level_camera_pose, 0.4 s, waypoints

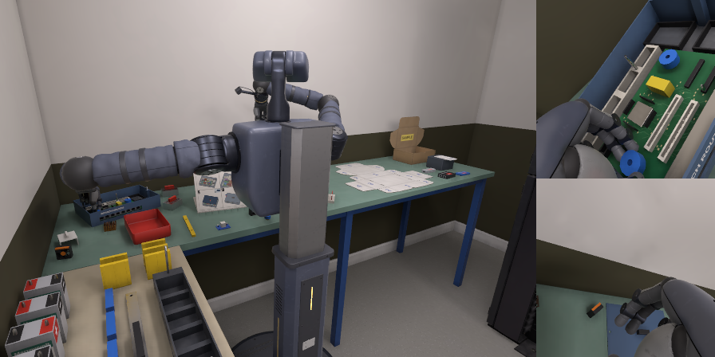R -46 219 1504, -1 100 0, 1 0 100, 29, tips 15 25 124, 24 69 125, 7 69 125, -10 40 66, -21 39 60. L -685 507 1136, 0 100 0, 33 0 -94, 19, tips 16 -29 124, 24 -63 125, 6 -62 125, -10 -40 64, -21 -39 58. Base. Camera 547, 0 31 95, 100 -1 0
R489555626499600500501500600029t500500500i500500500m500500500r500500500l500500500 L329627534500600500533500406019t500500500i500500500m500500500r500500500l500500500 B500500500

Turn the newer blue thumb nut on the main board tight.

Ri501500499 L329627534500600500469500405003t501482495i498510497m499509497r500500496l501499497
